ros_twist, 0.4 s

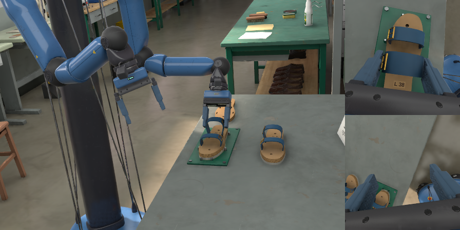R 593 21 274, 30 17 -94, -22 -94 -24, 94. L 407 351 83, 45 -42 -79, -68 -73 0, 68. Base. Camera 1748 -392 741, -85 37 -37, 43 90 -10

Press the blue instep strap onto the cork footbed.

right_twist: {linear: {x: 0.000, y: 0.000, z: 0.000}, angular: {x: 0.00, y: 0.00, z: 0.00}}
right_gripper: {position: 0.094}
left_twist: {linear: {x: 0.000, y: -0.001, z: -0.022}, angular: {x: 0.00, y: 0.00, z: 0.00}}
left_gripper: {position: 0.050}
cmd_vel: {linear: {x: 0.000, y: 0.000}, angular: {z: 0.000}}
